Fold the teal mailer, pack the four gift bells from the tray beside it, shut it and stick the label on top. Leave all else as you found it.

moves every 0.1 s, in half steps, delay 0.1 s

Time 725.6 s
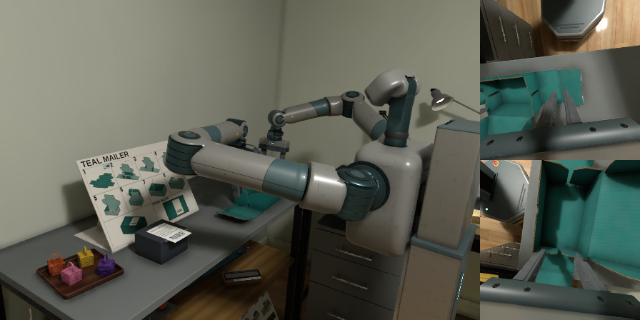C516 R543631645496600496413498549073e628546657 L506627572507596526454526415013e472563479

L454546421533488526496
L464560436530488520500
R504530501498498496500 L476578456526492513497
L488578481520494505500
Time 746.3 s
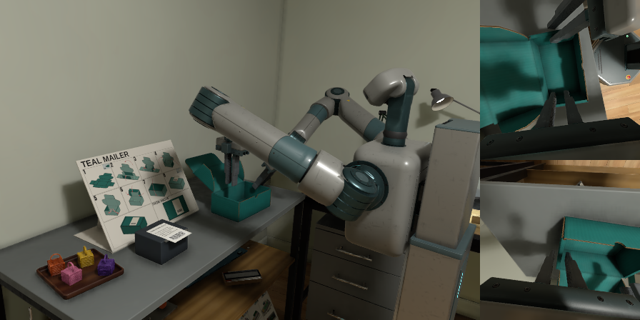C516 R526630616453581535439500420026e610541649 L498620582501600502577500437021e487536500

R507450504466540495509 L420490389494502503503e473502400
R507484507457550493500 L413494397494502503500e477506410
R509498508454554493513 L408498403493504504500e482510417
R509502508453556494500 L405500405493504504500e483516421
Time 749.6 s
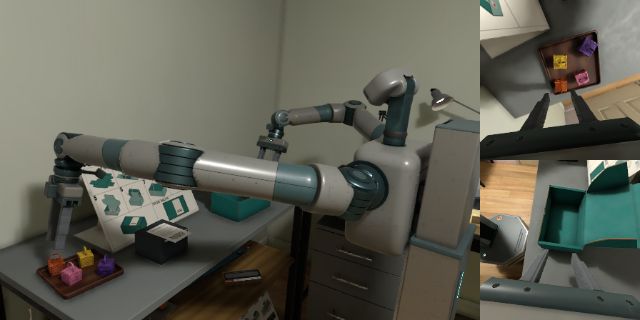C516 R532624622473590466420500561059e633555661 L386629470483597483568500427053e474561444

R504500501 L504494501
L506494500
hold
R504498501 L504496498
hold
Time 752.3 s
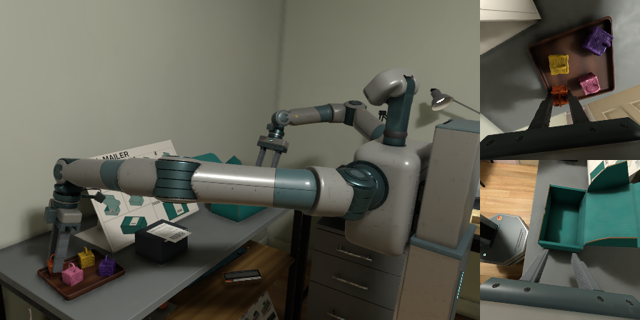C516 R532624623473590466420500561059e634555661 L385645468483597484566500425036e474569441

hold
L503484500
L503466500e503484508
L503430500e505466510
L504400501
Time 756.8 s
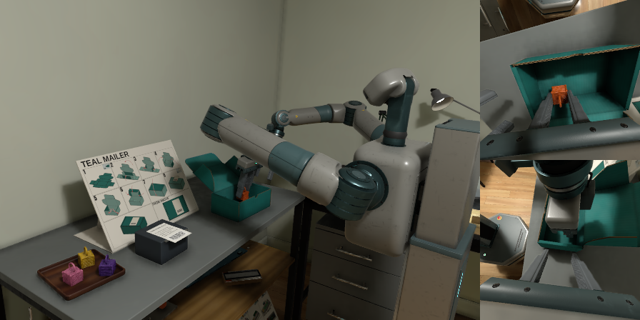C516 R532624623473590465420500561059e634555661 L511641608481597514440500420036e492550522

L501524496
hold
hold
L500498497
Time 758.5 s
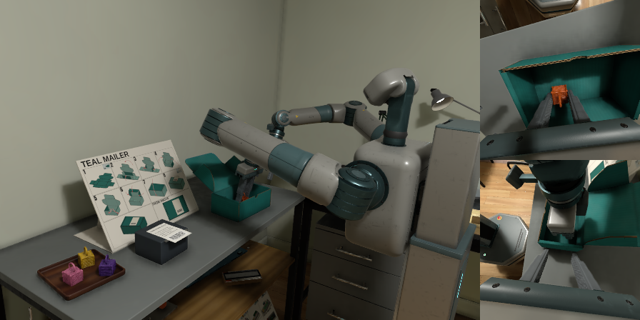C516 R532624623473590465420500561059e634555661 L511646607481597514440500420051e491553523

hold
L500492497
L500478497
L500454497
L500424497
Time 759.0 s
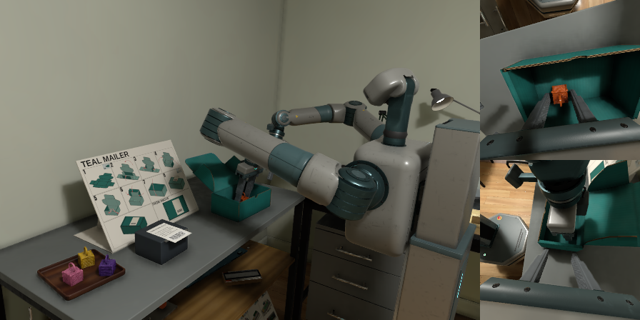C516 R532624623473590465420500561059e634555661 L511645607481597514440500420052e492553523

L498396496
L494380489500498500500
L482390469498490496500
L460422438495476490500e481462438
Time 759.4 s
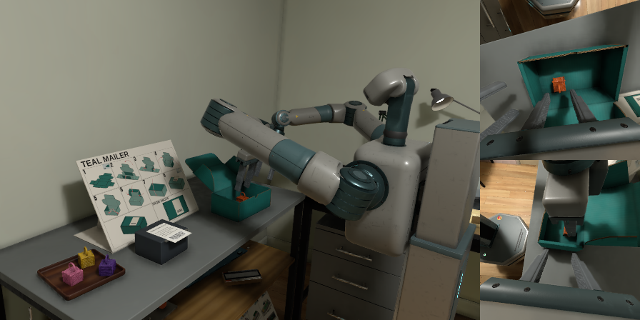C516 R532624623473590465420500561059e634555661 L511629607481597515440500420052e492544520

L440456409492466485503e466480422
L429480392492460482500e456496409
L426490389491458480500e455508408
L427494388491458480500e457512405
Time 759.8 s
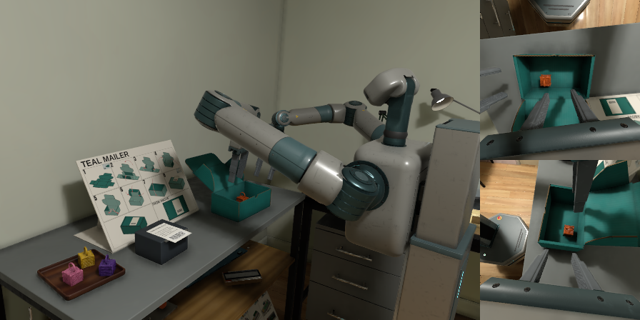C516 R532624623473590465420500561059e634556661 L502619594486599509455502411055e488539507

L426496389492460482500
L426496389492460485500
L424498391494462486500
L421498391497464492500e476516403
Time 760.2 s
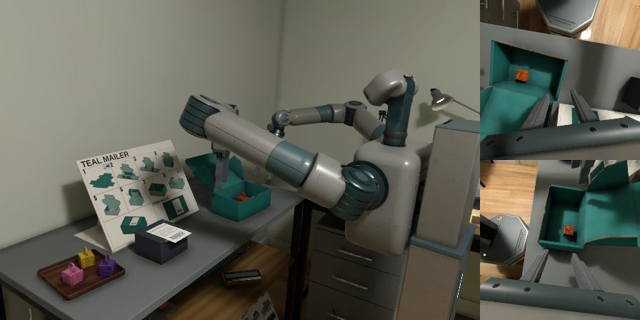C516 R532624623473590465420500561059e634556661 L489618574496600502478502402055e481541488

L420500392498466496500e483510402
L420500392499468499500
L419500394497468500500
L419500394499468501500
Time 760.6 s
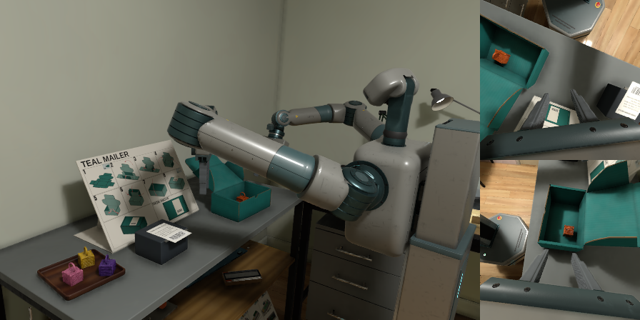C516 R532624623473590465420500561059e634556661 L475618555501600501500501400055e477543470

L417500395499468501500e498516411
L420502395499468501500e502516416
L420500395499468501500e505516422
L420500395499468501500e506520423
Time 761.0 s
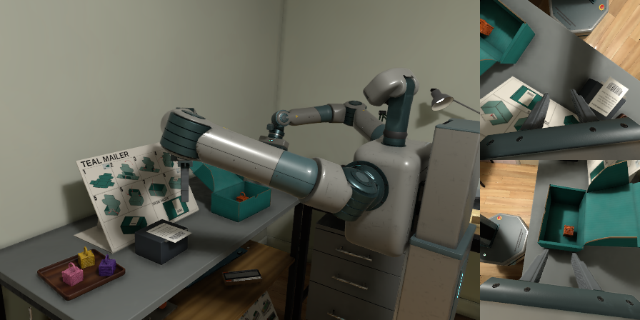C516 R532624623473590465420500561059e634556661 L460619537500600501519500402055e477546453

L420500395500468500500e506524429
L420500395500468500500e508522436
L419500394499468501500e508520445
L419500397499468501500e508520450
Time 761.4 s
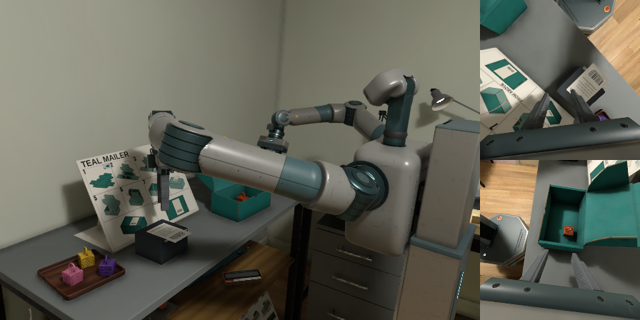C516 R532624623473590465420500561059e634556661 L446619518501600501538500408055e478550439

L420500395499468501500e508518456
L420500395499468501500e509516462
L420500395499470501500
L420500395499470501500
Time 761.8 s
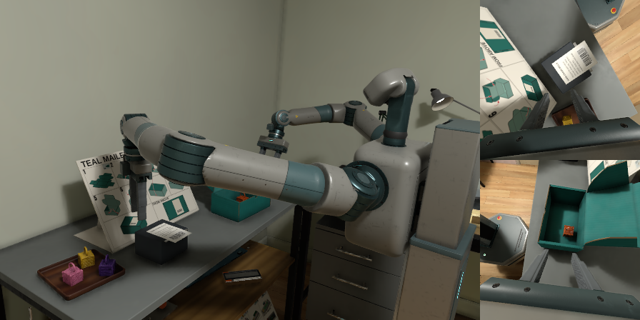C516 R532624623473590465420500561059e634556661 L432619500500600501556500417055e480553429

L420500395499468501500
L420500398499468501500
L420500395499468501500
L420500395499468501500e493508510
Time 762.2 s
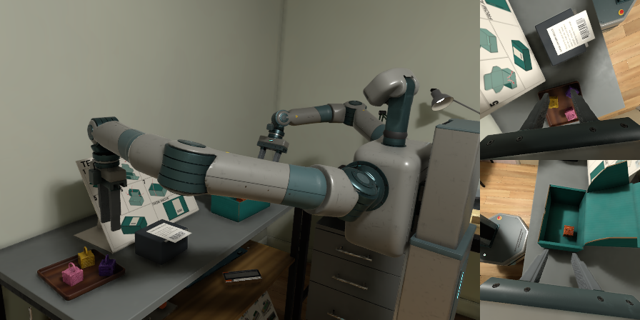C516 R532624623473590466420500561059e634556661 L417620481501600501571500429055e481557425

L425506402499470501500e489508520
L434524416499474501500e487514526
L451538438499480501500e489516523
L473542467e491518516
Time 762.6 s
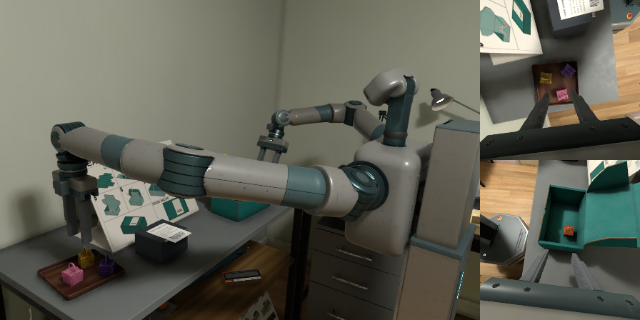C516 R532624622473590466420500561059e634556661 L404622463501600501582499443055e480559426

L493532488
L500516500
hold
hold
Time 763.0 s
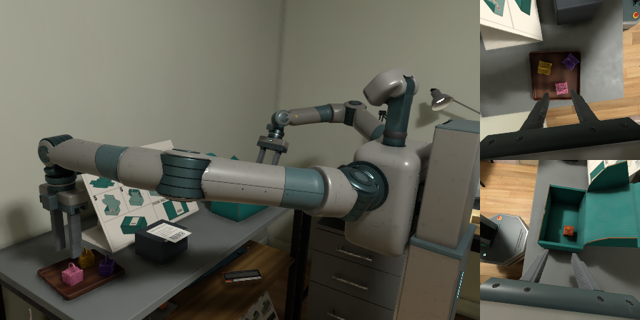C516 R532624623474590466420500561059e634556661 L400628459501600500585499447055e479561427

hold
L503498500
hold
L507498501
hold
L506496503
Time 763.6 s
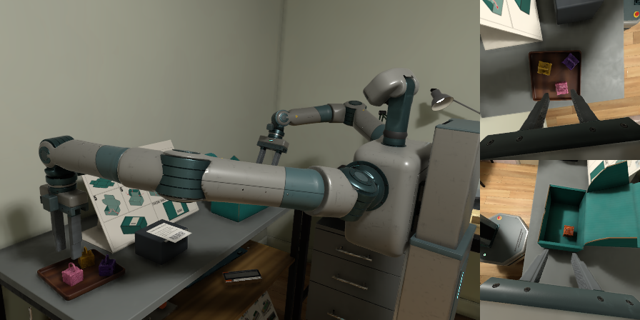C516 R532624623474590466420500561059e634556661 L400629459501600500585500447055e479561427

hold
hold
L507504498
L508516497
L508534494
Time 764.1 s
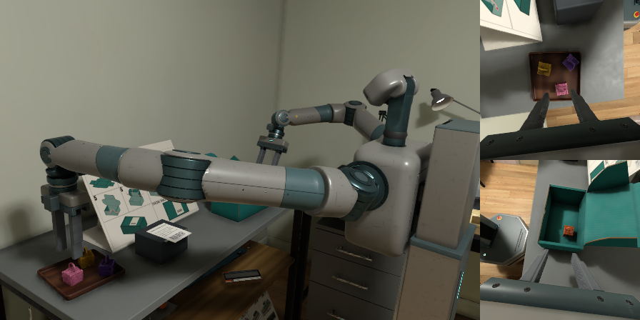C516 R532624623474590466420500561059e634556661 L401629459501600500585500447055e479561426

L507550496
L507560498500502500500
L506560500
L503548500
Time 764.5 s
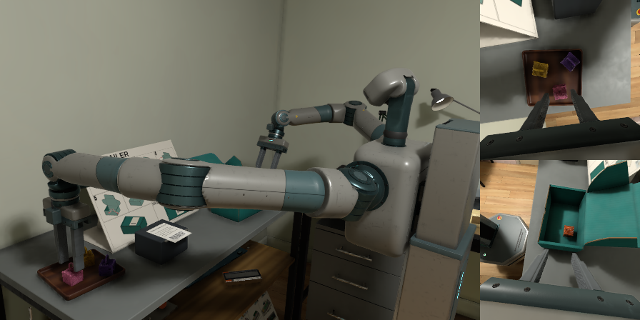C516 R532624622474590466420500561059e634556661 L401639459501600500585499447055e479565425

L503534500
L503518500
hold
hold
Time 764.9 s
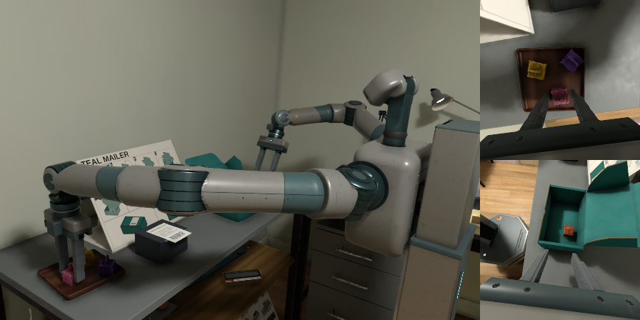C516 R532624623474590466420500561059e634556661 L401645458501600500585499447055e479568424

hold
L503496500500500500478
hold
hold
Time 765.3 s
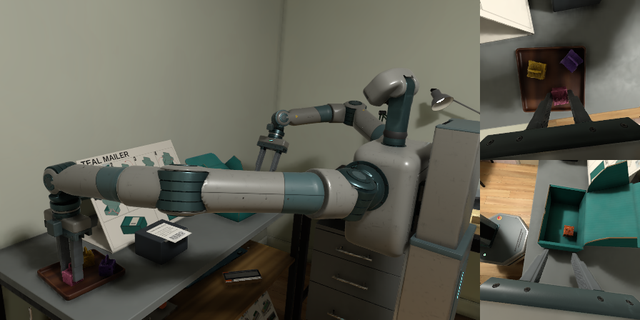C516 R532624623474590466420500561059e634556661 L401645458501600500585500447035e479568424

hold
hold
L503496500500500503497
hold
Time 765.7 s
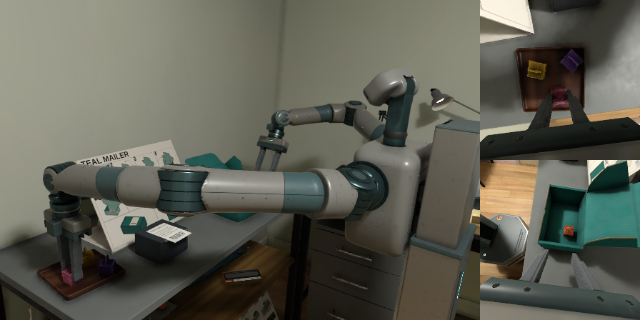C516 R532624623474590466420500561059e634556661 L401645458501600500585499447035e479568424

hold
L503496500500500500500
hold
hold
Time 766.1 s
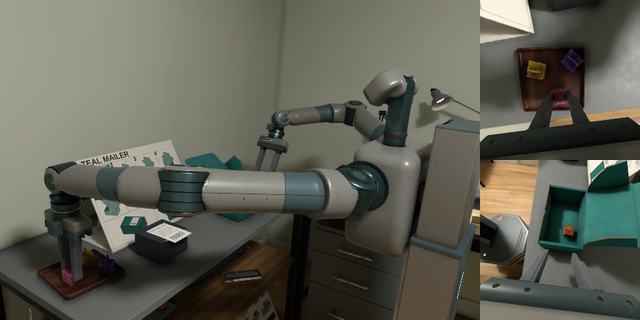C516 R532624622474590466420500561059e634556661 L401645458500600500585500447035e479568423

L504484501500500500495
L504466501
L503432500
L503404500500500500504
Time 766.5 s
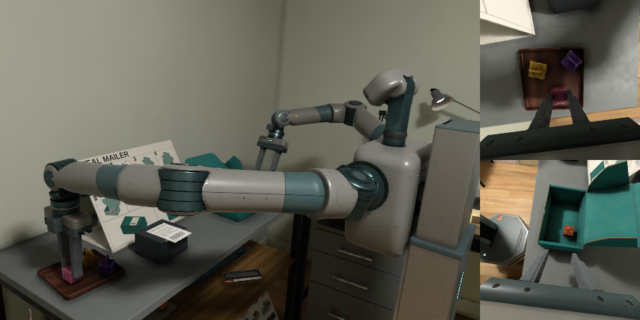C516 R532624623474590466420500561059e634556661 L402642459500600500585500447035e480567424

L507384507500502500500e501452517
L516380518499506499500
L540408545499514499500
L562442574499522499500
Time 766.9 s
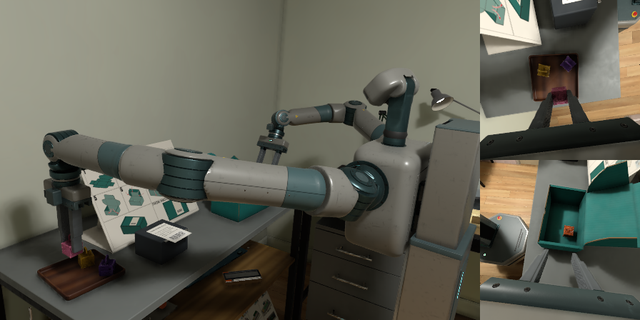C516 R532624623474590466420500561059e634555661 L403623460500600500584500445034e480560424

L578476595500528500500
L584490603500530500500
L584496606501532499500e500486511
L586498608501532499500
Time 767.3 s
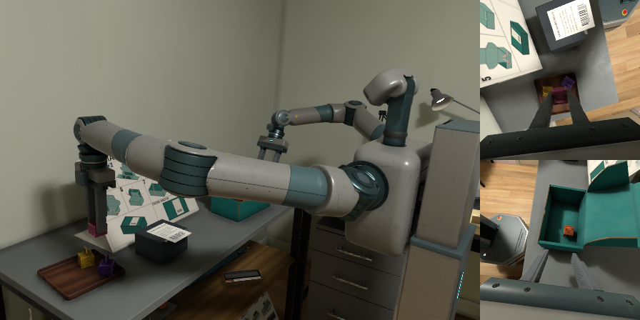C516 R532624623474590465420500561059e634556661 L415618476499600499573500432034e482557423

L586498608501532499500
L586498608501532499500
L586498605501532499500
L586498605501532499500e487480549
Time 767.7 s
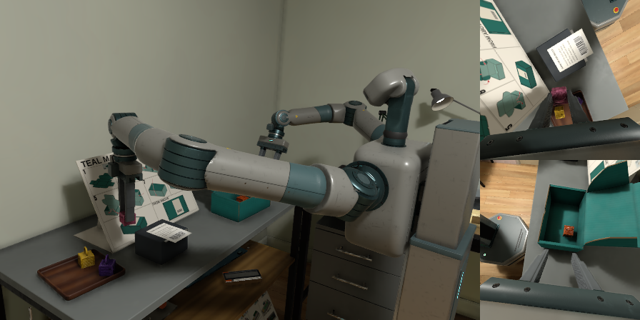C516 R532624623474590466420500561059e634556661 L429618495500600499559500419034e481554426

L584498606501532499500e488476557
L584498606501532499500
L584498606501532499500
L586496605501532499500
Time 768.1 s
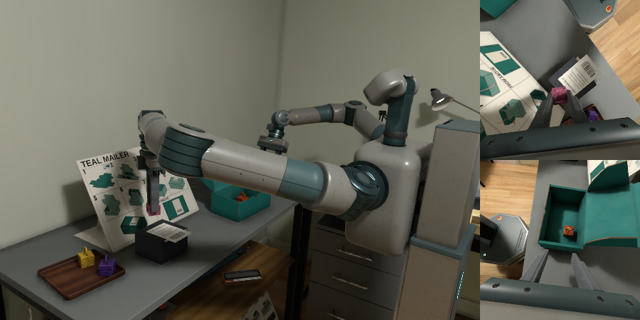C516 R532624623474590466420500561059e634555661 L444618514500600500542500409034e479550435

L586498605501532499500e490480578
L584496603500532500500e491480585
L583498605500532500500e494478591
L583498605501532499500e496484595
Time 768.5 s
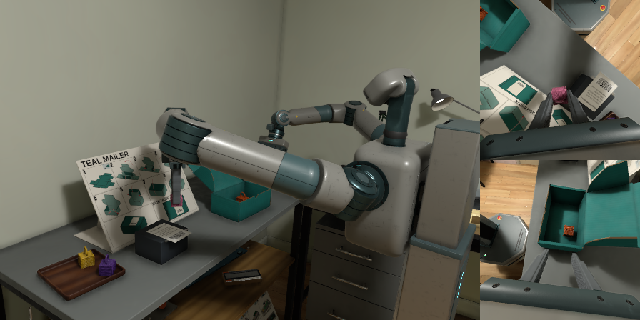C516 R532624623474590466420500561059e634556661 L458618533500600499523499403034e477547448

L583498605501532499500e499486598
L584498603501532499500e503488602
L584498603501532501500e506490605
L586498605501532501500e512490607
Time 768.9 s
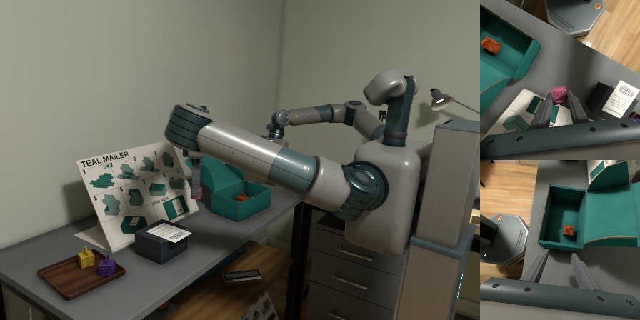C516 R532624623474590466420500561059e634555661 L472618552500600499503499400034e477543465

L587498603503532500500e515494607
L590496600501534499500e520494607
L595496592501536499500
L599496587500538500500
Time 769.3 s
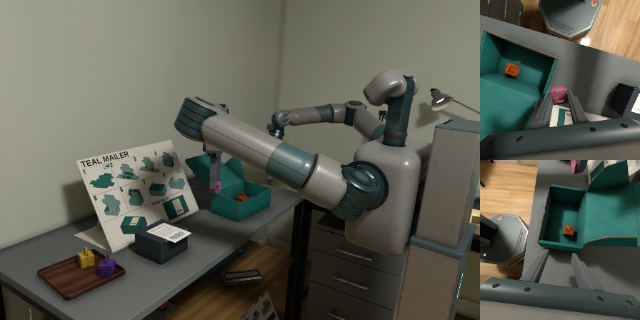C516 R532624623473590465420500561059e634555661 L487618570500600500483500401034e479541483

L603496583500540500500
L605496581501540499500
L605496581501540499500e541500599
L602500579501540499500
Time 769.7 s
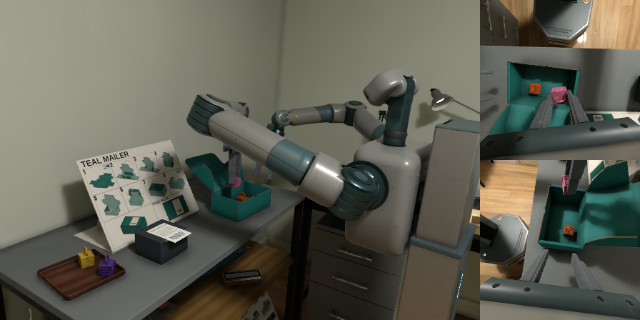C516 R532624623473590465420500561059e634555661 L505617586500600499460499408034e485541501

L591524569501536501500
L577552558503530500500
L548588537503518500500
L522608515e498562537
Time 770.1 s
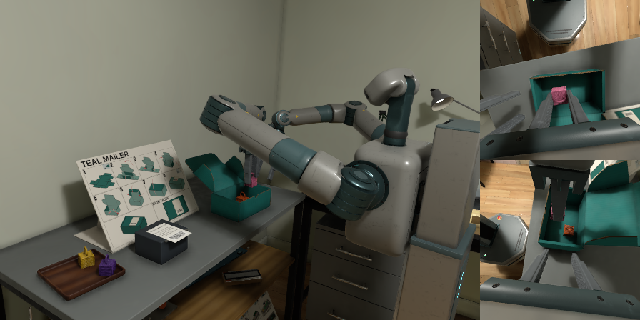C516 R532624623473590465420500561059e634555661 L521623598500600500442500419034e492543517

L506604500e492558520
L501584496e492546512
L500562497
L500544497
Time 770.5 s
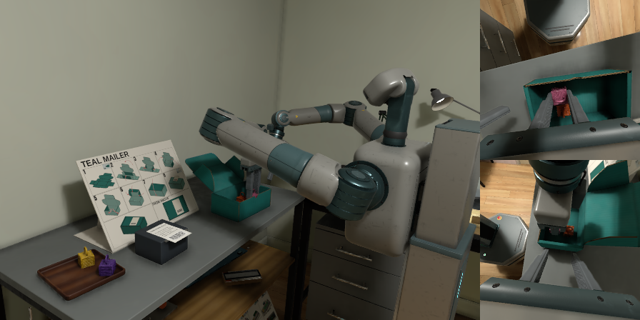C516 R532625623473590465420500561059e634556661 L522640599500600500440500420034e491552522

L500528497
hold
hold
hold
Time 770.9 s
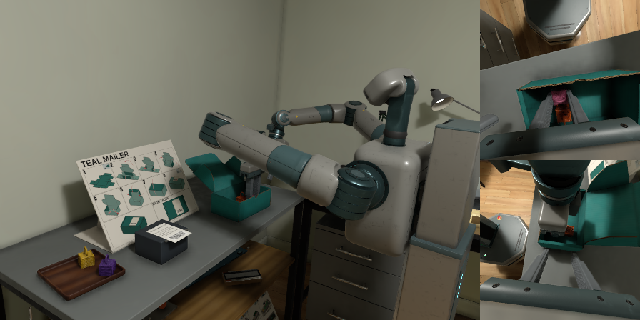C516 R532624623473590465420500561059e634555661 L522645599500600500440500420034e490556523

hold
hold
hold
L497498497
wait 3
L500498497500502500516
hold
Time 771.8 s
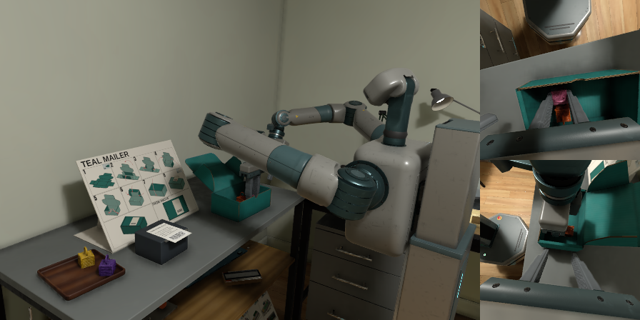C516 R532624623473590465420500561059e634555661 L521645599500600500440500420034e490556523

hold
hold
hold
hold
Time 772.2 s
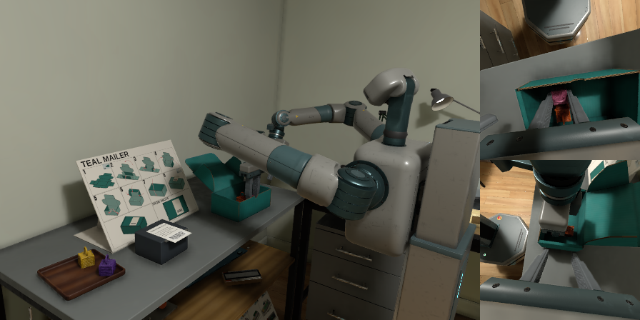C516 R532624623473590465420500561059e634555661 L521645599500600500439500420049e490556523

L500496497
L500484497
L500466497
L501434499
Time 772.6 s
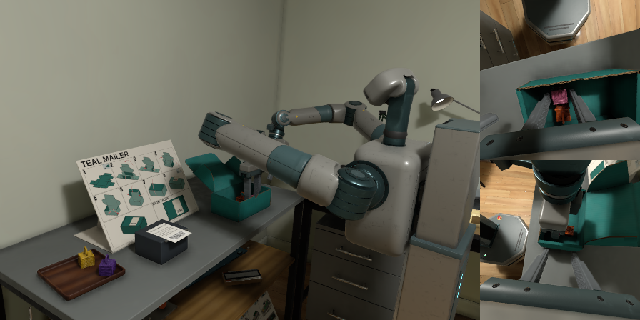C516 R532624623473590465420500561059e634555661 L521644599500600500439500420050e490556523

L500404497500498500500
L491384489500496500500
L479380478500492500500e503438467
L450410456500484500500e487452444
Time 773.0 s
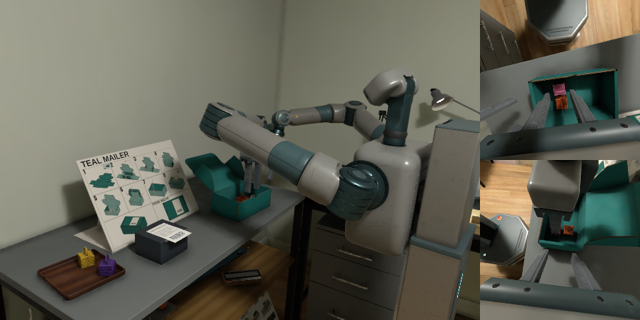C516 R532624623473590465420500561059e634555661 L521628599500600500441500420050e491548520

L421446435500476500503e469470422
L401478416500470500500e456492407
L392490410500466500500e456498401
L394494409500466500500
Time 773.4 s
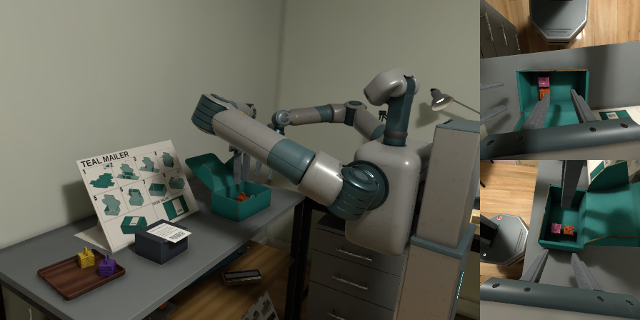C516 R532624623473590465420500561059e634555661 L507618587500600501453500412053e487541507

L395496410499466499500
L397496409499468499500
L398498407499468501500e473512406
L399498403499468501500e479508406
